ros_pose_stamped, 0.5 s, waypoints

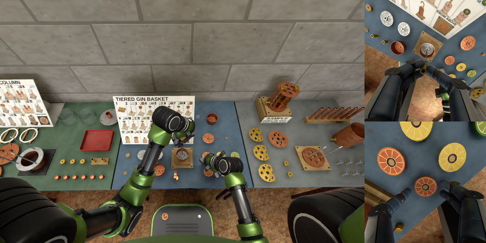R 342 -142 41, -1 -1 -100, -70 -72 1, 56, tips 0 -36 145, 12 36 146, -12 36 146. L 418 -3 231, -2 5 -100, 43 -90 -6, 2, tips 0 10 145, 12 -9 146, -12 -10 146. Base. Head 0 58. Camera 101 -1 912, 53 0 -85, 0 -100 0
right_pose: {position: {x: 0.3421, y: -0.1419, z: 0.0407}, orientation: {x: 0.927, y: -0.375, z: -0.004, w: 0.006}}
right_gripper: {position: 0.0557}
right_thumb: {thumb_x: 0.0000, thumb_y: -0.0364, thumb_z: 0.1449}
right_index: {index_x: 0.0115, index_y: 0.0363, index_z: 0.1464}
right_middle: {middle_x: -0.0115, middle_y: 0.0364, middle_z: 0.1464}
left_pose: {position: {x: 0.4178, y: -0.0031, z: 0.2305}, orientation: {x: -0.975, y: -0.219, z: 0.006, w: 0.027}}
left_gripper: {position: 0.0025}
left_thumb: {thumb_x: 0.0000, thumb_y: 0.0100, thumb_z: 0.1449}
left_index: {index_x: 0.0115, index_y: -0.0094, index_z: 0.1462}
left_middle: {middle_x: -0.0115, middle_y: -0.0097, middle_z: 0.1465}
base: {forward: 0.0000, left: 0.0000, turn_left: 0.000}
head: {pan: -0.001, tilt: 1.013}

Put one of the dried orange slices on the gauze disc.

right_pose: {position: {x: 0.3415, y: -0.1409, z: 0.0240}, orientation: {x: 0.925, y: -0.379, z: 0.001, w: 0.008}}
right_gripper: {position: 0.0539}
right_thumb: {thumb_x: 0.0000, thumb_y: -0.0363, thumb_z: 0.1459}
right_index: {index_x: 0.0115, index_y: 0.0351, index_z: 0.1464}
right_middle: {middle_x: -0.0115, middle_y: 0.0352, middle_z: 0.1464}
left_pose: {position: {x: 0.4223, y: -0.0041, z: 0.2157}, orientation: {x: -0.975, y: -0.220, z: 0.005, w: 0.031}}
left_gripper: {position: 0.0000}
left_thumb: {thumb_x: 0.0000, thumb_y: 0.0042, thumb_z: 0.1425}
left_index: {index_x: 0.0115, index_y: -0.0050, index_z: 0.1444}
left_middle: {middle_x: -0.0115, middle_y: -0.0052, middle_z: 0.1446}
base: {forward: 0.0001, left: -0.0001, turn_left: 0.000}
